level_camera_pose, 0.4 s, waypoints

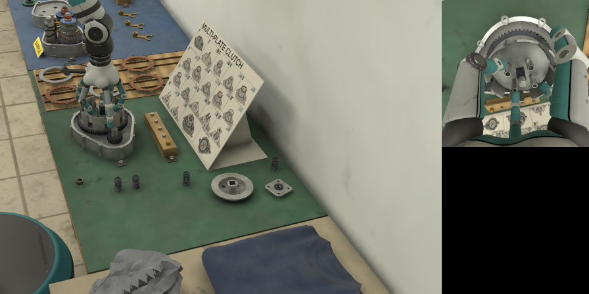R -291 955 1514, -2 100 2, 76 0 66, 69, tips 0 -36 146, 86 -28 146, 32 44 147, -22 30 147, -86 -28 147. Base. Camera 1859, 3 58 81, 100 -6 0
R427739628498600502576500566069t500500500i500500500m500500500r500500500l500500500 B500500500

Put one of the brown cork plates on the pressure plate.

R427738628498600502576500566071t500499501m500501500r499502500
